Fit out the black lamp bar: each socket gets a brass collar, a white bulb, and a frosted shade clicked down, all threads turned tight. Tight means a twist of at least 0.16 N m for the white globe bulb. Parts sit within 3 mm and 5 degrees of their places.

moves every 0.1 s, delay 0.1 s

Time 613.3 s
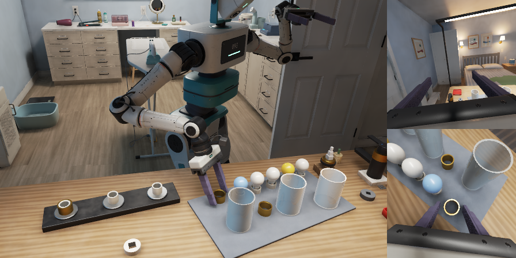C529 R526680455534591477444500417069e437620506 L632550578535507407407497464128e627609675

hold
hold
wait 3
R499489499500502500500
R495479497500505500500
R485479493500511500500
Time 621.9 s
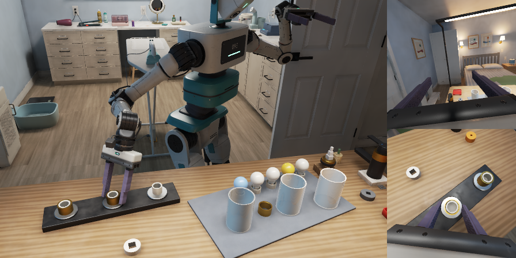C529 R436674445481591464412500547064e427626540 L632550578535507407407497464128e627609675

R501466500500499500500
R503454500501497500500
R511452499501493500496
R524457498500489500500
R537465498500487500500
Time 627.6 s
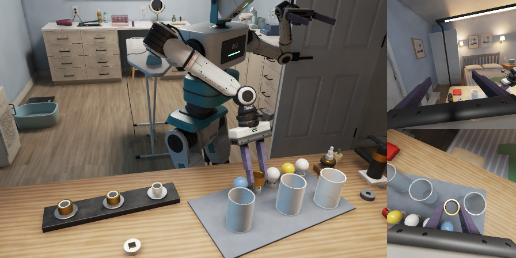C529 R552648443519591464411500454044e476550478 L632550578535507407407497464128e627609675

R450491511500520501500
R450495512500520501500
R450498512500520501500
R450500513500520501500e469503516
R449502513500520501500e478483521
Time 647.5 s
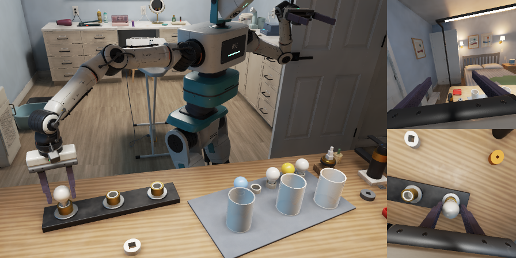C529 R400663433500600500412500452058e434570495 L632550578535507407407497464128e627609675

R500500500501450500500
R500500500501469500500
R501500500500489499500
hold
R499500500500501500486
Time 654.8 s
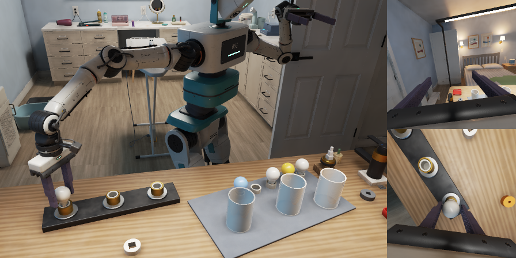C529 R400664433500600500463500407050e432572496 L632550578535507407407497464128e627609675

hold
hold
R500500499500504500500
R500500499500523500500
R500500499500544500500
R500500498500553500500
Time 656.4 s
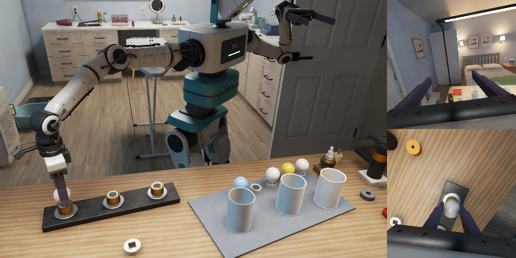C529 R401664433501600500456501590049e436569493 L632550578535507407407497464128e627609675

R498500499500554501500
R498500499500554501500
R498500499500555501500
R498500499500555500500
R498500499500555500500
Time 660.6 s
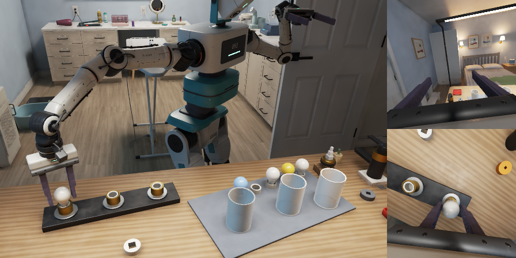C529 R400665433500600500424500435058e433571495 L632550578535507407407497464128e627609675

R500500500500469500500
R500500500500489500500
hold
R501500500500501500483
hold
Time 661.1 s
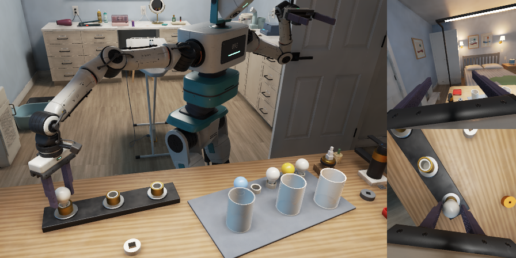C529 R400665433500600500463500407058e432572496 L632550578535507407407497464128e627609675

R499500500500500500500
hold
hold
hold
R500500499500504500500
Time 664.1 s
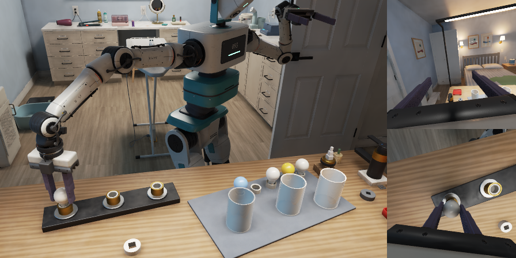C529 R401665433500600501598500482049e440568489 L632550578535507407407497464128e627609675

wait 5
R498499500
R498498500
hold
hold
R498498499500503500516
hold
hold
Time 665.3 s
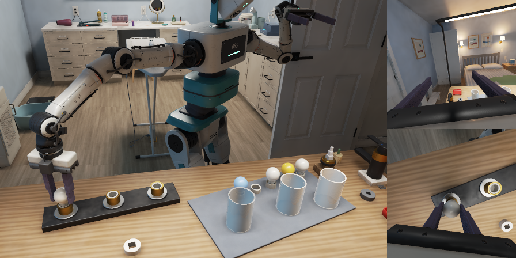C529 R400665433500600501598500481048e440569489 L632550578535507407407497464128e627609675

hold
R501501501500502500500
hold
hold
hold
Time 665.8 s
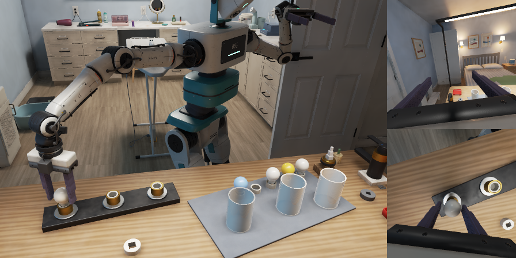C529 R400665433500600500598500478064e440568489 L632550578535507407407497464128e627609675

hold
hold
R501501500
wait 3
R500500501500480500500e496499504
R500500501500459500500
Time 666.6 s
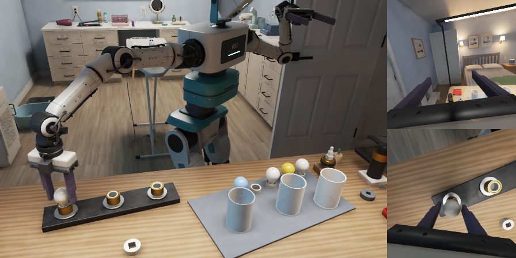C529 R400665433500600500598501482064e440568489 L632550578535507407407497464128e627609675

R500500500500452500500
R500500500500452500500
R500500499500452500500
R500500500500451500500
R500500500500451500500
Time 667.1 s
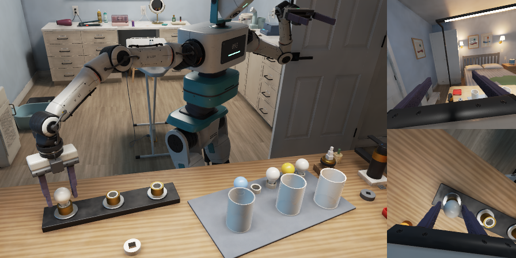C529 R400665433500600500574500567064e438568491 L632550578535507407407497464128e627609675

R500500500500452500500
R500500500500452500500
R500500500500452500500
R500500500500452500500
R500500500500452500500
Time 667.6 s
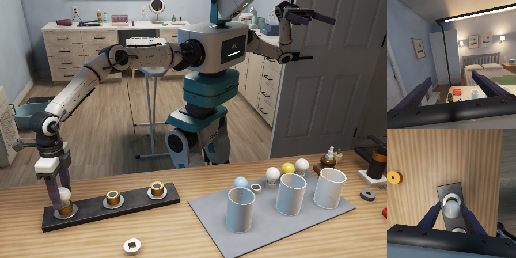C529 R400665433500600500491500600064e437569492 L632550578535507407407497464128e627609675

R499500500500452500500
R500500500500455500500e495504503
R500501500500472500500
R500500500
R500500500500499500500
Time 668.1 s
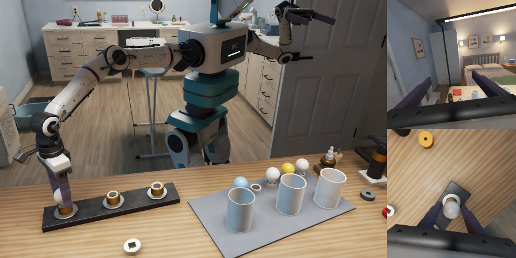C529 R400665433500600500428500570064e435570494 L632550578535507407407497464128e627609675

hold
hold
Re497502503
Re494504506
Re493505507
Re493507506
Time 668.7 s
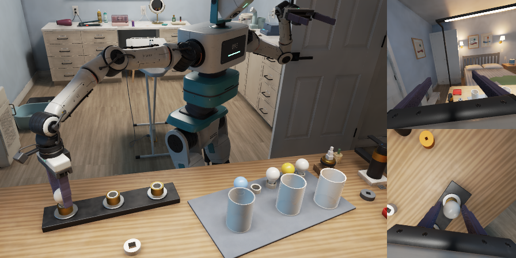C529 R400665433500600500428500570064e434571495 L632550578535507407407497464128e627609675

Re493509505
Re493509507
Re493510506
Re495508505
Re495509505
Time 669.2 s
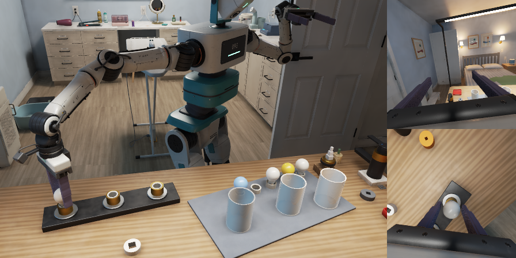C529 R400665433500600500428500570064e430576498 L632550578535507407407497464128e627609675

Re495511505
R501500499e495512504
Re497513504 Le500500499
Re498512504
Re498513504
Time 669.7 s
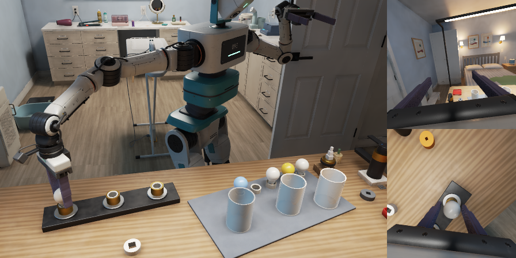C529 R400665433500600500428500570064e428582501 L632550578535507407407497464128e627609675

R500500500e499515503
Re500514502
Re500512502
Re501514502
Re502515501
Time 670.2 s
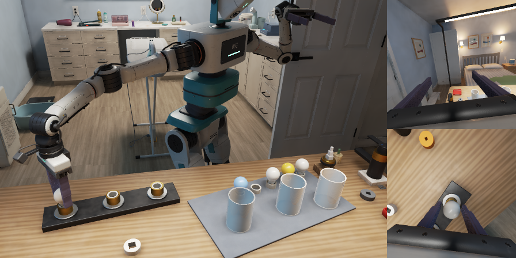C529 R400665433500600500428500570064e427589503 L632550578535507407407497464128e627609675

Re503513500
hold
hold
R500497500
R500485500
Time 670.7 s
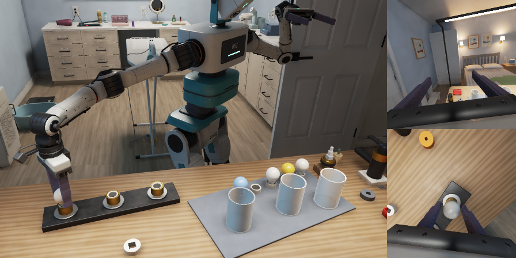C529 R400665433500600500429500570064e428594503 L632550578535507407407497464128e627609675

R501473499499499501500
R506468498496496503500e490499515
R513469496492493506506e485504524
R523477495489491508500
R533484495488489508500
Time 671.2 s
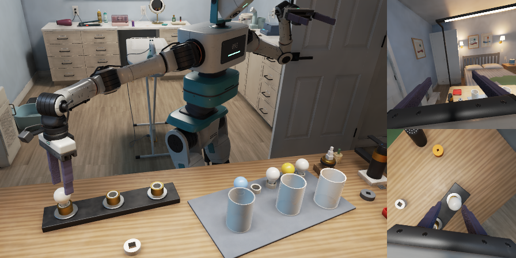C529 R406649431492599488422501563064e422594513 L632550578535507407407497464128e627609675

R540489495488487507500
R544492496489486507500e494510519
R548494498490485506500e496510516
R553494500492484504500e498506509
R556495502495483503500e500503502
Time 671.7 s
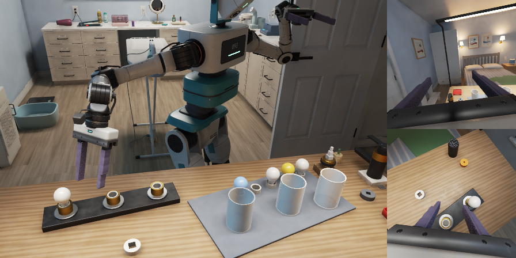C529 R428645430485593467409501542070e418597522 L632550578535507407407497464128e627609675

R557496503497483502500e501500497
R557497505499483501500e502497492
R557498507500483501500e504497487
R557498508501484501500e506497483
R556498509501484501500e507495481
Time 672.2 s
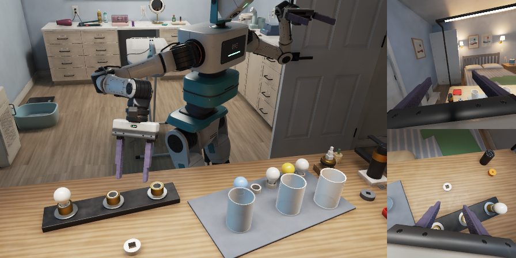C529 R459643432493591459401498511070e419597520 L632550578535507407407497464128e627609675

R556499510500483501500e508492480
R556499511500483501500e510492478
R556499512501484501500e513493475
R555499513501484501500
R555500514500483501500
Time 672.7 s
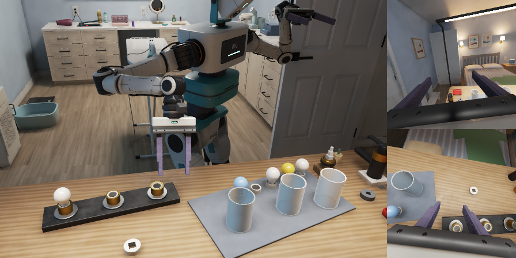C529 R490642439503591459402494480070e425593507 L632550578535507407407497464128e627609675

R555500515500483501500
R555500515500484501500
R555500516500484500500
R554500518500483500500
R553501519500483501500
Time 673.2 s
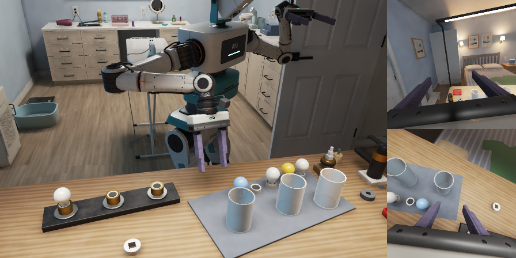C529 R521642447513591462413492451070e437585491 L632550578535507407407497464128e627609675

R554501519500483501500
R553502520500484502500
R552503522502484503500
R550504524505483504500e550484481
R547506524508484506500e552481485
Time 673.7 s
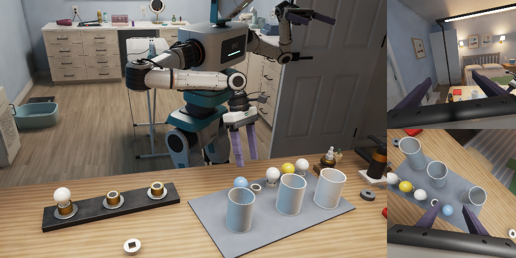C529 R550644459520593469434490426070e459577477 L632550578535507407407497464128e627609675

R543507524509485507500
R538509524509486508500
R533512523510487509500
R526517520510488510500
R519521517509490510500
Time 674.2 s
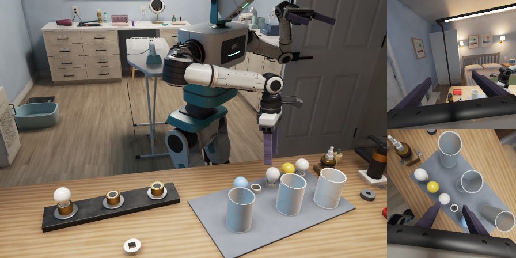C529 R572649472509599491458496409070e489570471 L632550578535507407407497464128e627609675

R510521510507493507500
R503517504504496504500
R500510501
hold
hold
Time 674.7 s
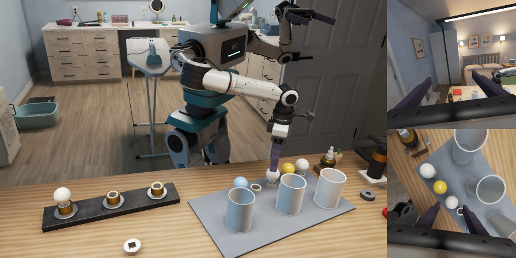C529 R576658476500600500467500406070e503573472 L632550578535507407407497464128e627609675

hold
hold
R500509499
R500519499
R500526499
R500527500
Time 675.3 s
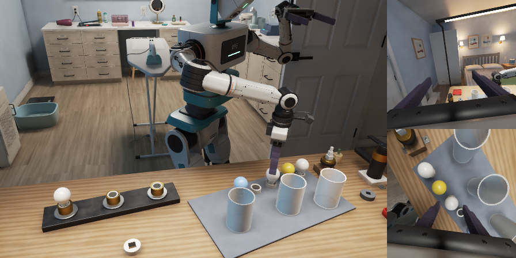C529 R576662476500600500466500406070e503575472 L632550578535507407407497464128e627609675

R500523500
R500516500500501500500
R500508500
hold
R500500500
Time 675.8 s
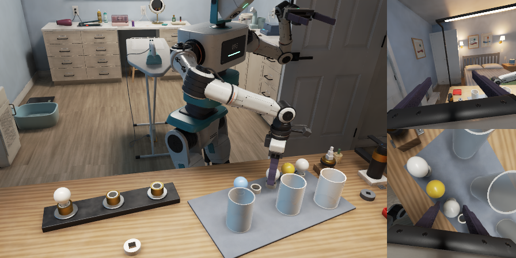C529 R576672476500600500466500406070e505580472 L632550578535507407407497464128e627609675

R500500500500500500473
hold
hold
hold
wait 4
R500486500
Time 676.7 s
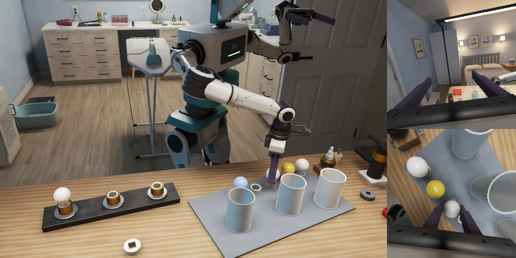C529 R576672476500600500466500406049e505580472 L632550578535507407407497464128e627609675

R500471500e496485500
R500464500e495481500
R500466500500499500500
R500479500500494500500
R499493500500490500500
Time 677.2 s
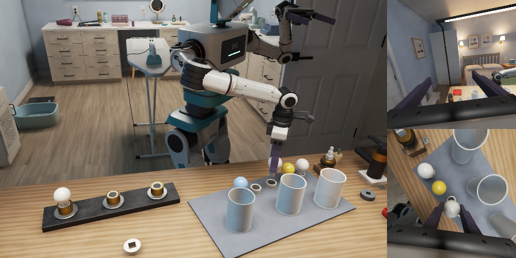C529 R576658475500600500466500406049e503573472 L632550578535507407407497464128e627609675

R500492498498491498500
R499484495495493495500
R494477489491491492500
R488475482489489492500
R481477477488488493500
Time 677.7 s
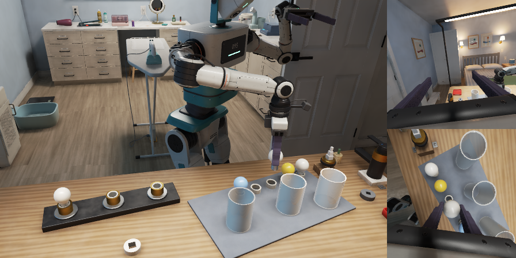C529 R574650473508599492483494402049e495571471 L632550578535507407407497464128e627609675

R475481474488488495500
R470485473487487498500
R466487472487487500500
R462489472488487503500
R458491473489486506500
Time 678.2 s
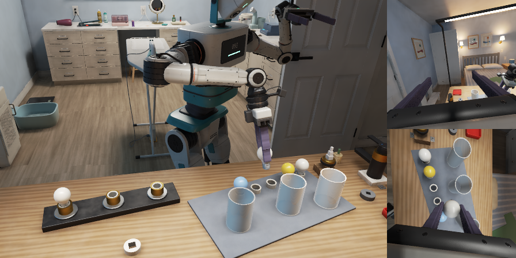C529 R560640459520594472506471405049e471572473 L632550578535507407407497465128e627609675

R455493475491486508500
R453495477493486510500
R451495478495486511500
R449496480496486512500
R449497482496486512500
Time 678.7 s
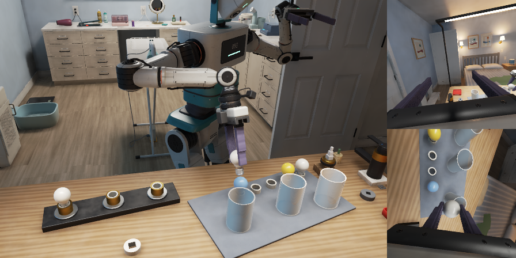C529 R535636445516591463536460416049e450579481 L632550578535507407407497465128e627609675

R449498484496485512500e474518522
R448498486497485512500
R448499488498486512500
R446499490498486513500
R446499491499486513500
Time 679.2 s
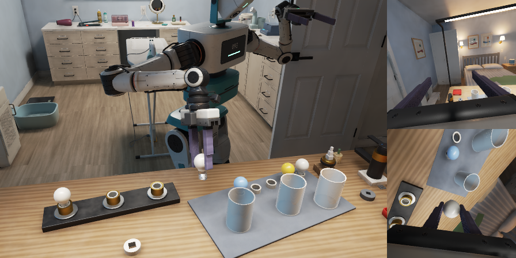C529 R506635437507592460565466432049e435588494 L632550578535507407407497464128e627609675

R447500493500486513500e482512524
R447501495500485513500e485513524
R447501497502485512500e486508523
R447502500504486512500e487505522
R449503503506486510500e490503519
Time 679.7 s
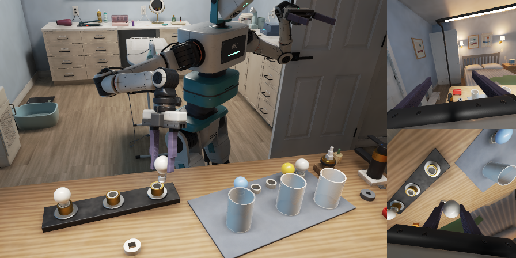C529 R476635433497592461587484454049e425594508 L632550578535507407407497464128e627609675

R451504505509486509500e491499516
R454506508511486507500e494498511
R457507510512487504500
R461510511513487502500e495488506
R466513512514488500500e495484505
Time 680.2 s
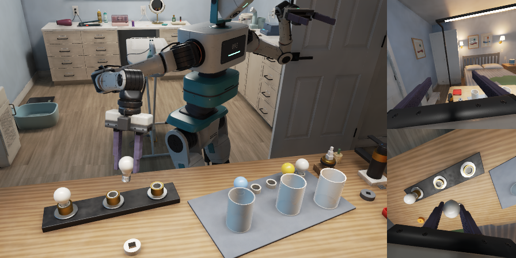C529 R450638437492597476598502478049e420594516 L632550578535507407407497464128e627609675

R473516512514489498500e497484502
R479520511513490497500e499486499
R488520507509492497500e501495497
R496517503505496498500
R500509501
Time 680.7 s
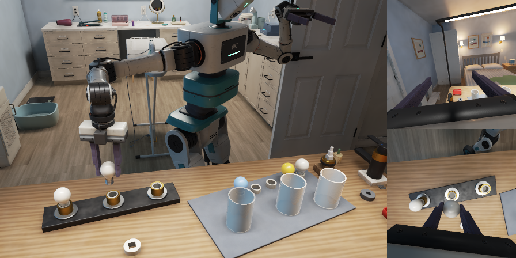C529 R436647443499600499600501499049e419588516 L632550578535507407407497464128e627609675

R500503500
R500500500
hold
hold
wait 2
R500509503500499500500
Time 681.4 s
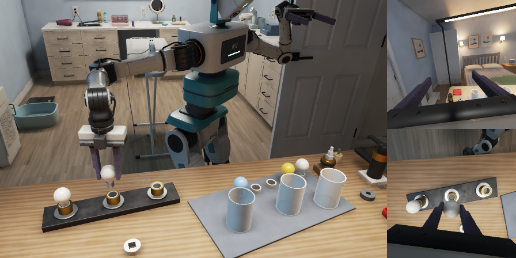C529 R436650443500600500600500499049e420588515 L632550578535507407407497464128e627609675

R500518506
R500520506
R500519505
R500515503
R501511501499500500500e500506501
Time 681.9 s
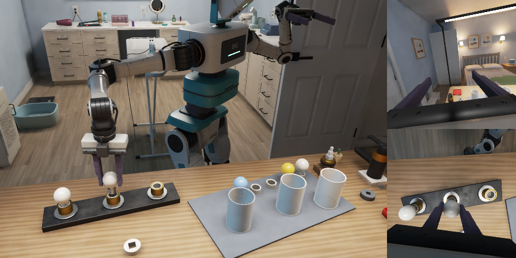C529 R436659445500600501600500500049e419589518 L632550578535507407407497464128e627609675

R501509500
R500508500500504500500
R500504500500523500500
R501501500500544500500e501504499
R501501500500553500500
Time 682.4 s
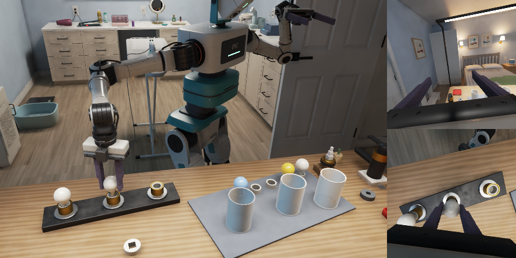C529 R436662445499600500594500466049e419591518 L632550578535507407407497464128e627609675

R501501500500555499500e501505499
R501501500500555499500
R501501500500555500500e501505500
R501501499500555500500
R501501499500555500500e501506500
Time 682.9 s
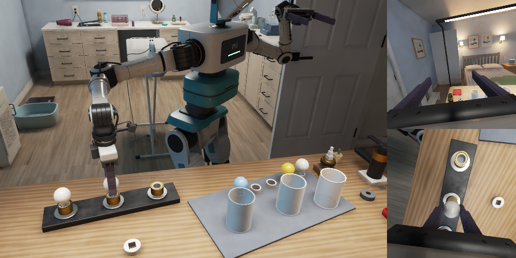C529 R436663446499600500528500404049e419593518 L632550578535507407407497464128e627609675

R502501499499555500500
R502501499499555500500e501506500
R502501499499554499500
R501501498499555499500e501507501
R501501498499555500500e502508499
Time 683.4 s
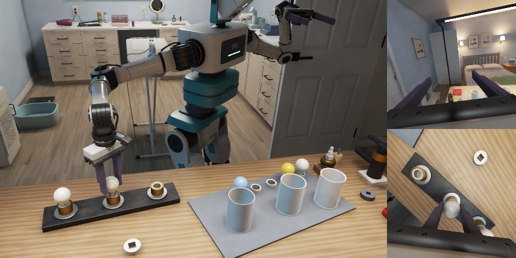C529 R436663446500600500432500427049e419595519 L632550578535507407407497464128e627609675

R501501498500555500500
R501501498500555500500e502507500
R501501498499555500500
R501501498499555500500e502508500
R500501498500555500500
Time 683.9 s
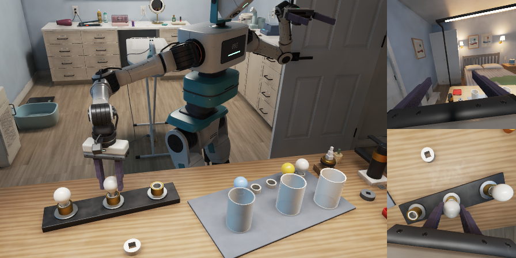C529 R436663446501600500403500523049e420598519 L632550578535507407407497464128e627609675

R500501498500555500500e503509499
R500501498500555501500
R500501498500555501500e503509499
R500501498500555501500
R500501498500555500500
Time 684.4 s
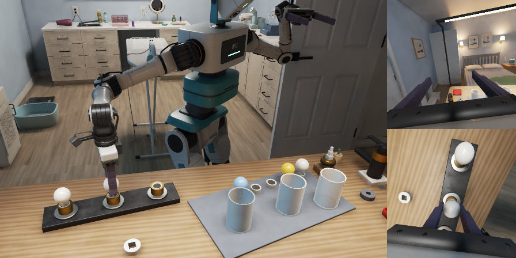C529 R436663446500600500471500596049e421603519 L632550578535507407407497464128e627609675

R500501499500555500500
R500501499500555500500
R500501499500555500500
R500501499500555500500e504509499
R500501499500551500500
